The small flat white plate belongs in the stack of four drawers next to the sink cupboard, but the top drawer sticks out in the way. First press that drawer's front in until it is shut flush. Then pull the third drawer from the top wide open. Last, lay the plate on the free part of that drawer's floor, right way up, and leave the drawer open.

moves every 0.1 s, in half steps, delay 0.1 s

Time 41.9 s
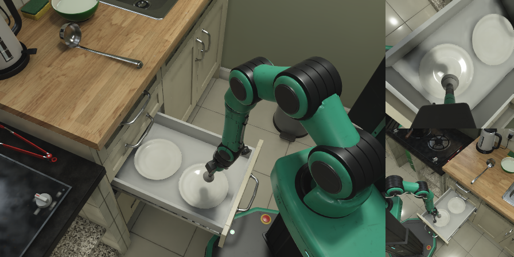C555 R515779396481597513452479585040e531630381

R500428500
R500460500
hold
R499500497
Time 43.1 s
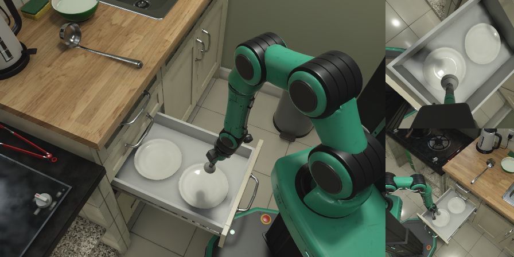C555 R514766396481597513451480585040e531621380

done
